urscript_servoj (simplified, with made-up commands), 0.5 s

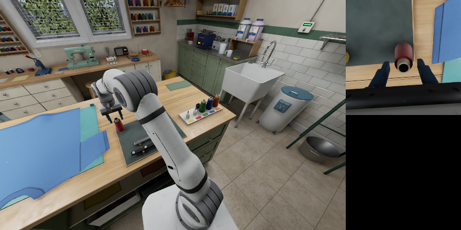R joints -27 36 80 0 64 17, 609 282 1014, 0 0 -100, -18 98 0, 55. Torso joints 495. Base. Camera 2 122 1531, 69 -25 -68, -34 -94 0
servoj([-0.4738, 0.6343, 1.3879, 0.0004, 1.1204, 0.2900])
rq_move(127)
set_torso([0.495])
set_base([0.000, 0.000, 0.0000])

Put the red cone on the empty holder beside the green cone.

servoj([-0.4752, 0.6482, 1.4094, 0.0003, 1.0846, 0.2911])
